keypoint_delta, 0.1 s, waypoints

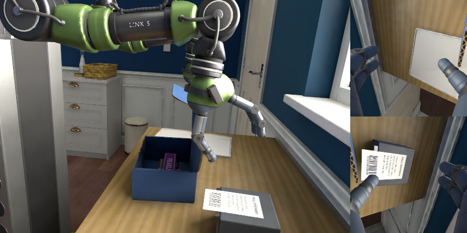R 129 180 486, 52 85 4, 84 -52 16, 90, tips 0 -55 146, 12 53 147, -12 53 147. L 134 180 872, 52 85 -6, -84 52 18, 89, tips 0 54 145, 12 -53 147, -12 -53 147. Base. Camera 378, 2 27 96, 100 -6 0

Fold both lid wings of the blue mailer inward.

R493500514496501499503496502t500499499i500500500m500500500 L495499487495503502504499501t500500500i500500500m500500500 B501500500
